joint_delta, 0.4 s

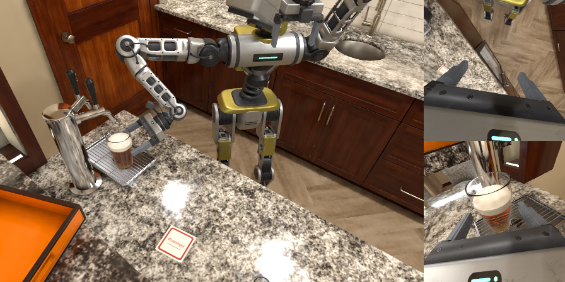R joints 11 98 -51 134 5 -100 -49, 302 -542 114, 35 -88 -31, -93 -37 0, 100. L joints 156 9 -104 77 -27 104 -112, 289 -2 466, 0 0 -100, 0 100 0, 110. Torso joints 474. Camera 1110 -411 881, -70 15 -69, 17 98 4

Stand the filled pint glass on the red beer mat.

R498519494441505574507510
